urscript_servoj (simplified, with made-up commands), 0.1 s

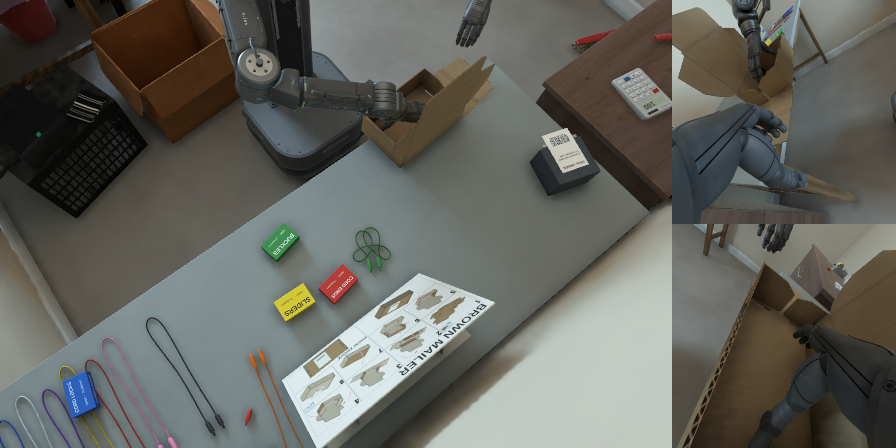R joints 86 28 -101 84 104 -43 -27, 550 -14 812, -1 -1 -100, 27 96 -1, 81, tips 13 -31 90, 18 109 90, 3 110 91, -10 110 89, -26 105 70. L joints 100 86 -118 112 119 -42 -54, 426 311 825, 3 -9 -100, -49 87 -9, 60, tips 12 -4 104, 18 -76 105, 3 -77 105, -11 -76 102, -23 -76 91. Torso joints 623. Base. Camera 981 -597 1939, -26 21 -94, 60 80 1
right: servoj([1.5020, 0.4914, -1.7630, 1.4620, 1.8163, -0.7462, -0.4697])
right: rq_move(0)
right: set_thumb([0.013, -0.031, 0.090])
right: set_index([0.018, 0.109, 0.090])
right: set_middle([0.003, 0.110, 0.091])
right: set_ring([-0.010, 0.110, 0.089])
right: set_little([-0.026, 0.105, 0.070])
left: servoj([1.7534, 1.4952, -2.0590, 1.9500, 2.0770, -0.7372, -0.9368])
left: rq_move(66)
left: set_thumb([0.012, -0.004, 0.104])
left: set_index([0.018, -0.076, 0.105])
left: set_middle([0.003, -0.077, 0.105])
left: set_ring([-0.011, -0.076, 0.102])
left: set_little([-0.023, -0.076, 0.091])
set_torso([0.623])
set_base([0.000, 0.000, 0.0000])

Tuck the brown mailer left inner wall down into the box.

right: servoj([1.4299, 0.4737, -1.7806, 1.4195, 1.7915, -0.6884, -0.5098])
right: set_thumb([0.012, -0.032, 0.089])
right: set_index([0.018, 0.110, 0.090])
right: set_middle([0.003, 0.111, 0.091])
right: set_ring([-0.011, 0.111, 0.088])
right: set_little([-0.025, 0.105, 0.070])
left: servoj([1.5568, 1.4457, -2.0714, 1.7000, 2.5438, -0.7309, -1.5691])
left: rq_move(16)
left: set_thumb([0.012, 0.007, 0.104])
left: set_index([0.018, -0.083, 0.106])
left: set_middle([0.003, -0.087, 0.105])
left: set_ring([-0.011, -0.086, 0.102])
left: set_little([-0.024, -0.085, 0.087])
set_base([0.000, 0.000, 0.0002])
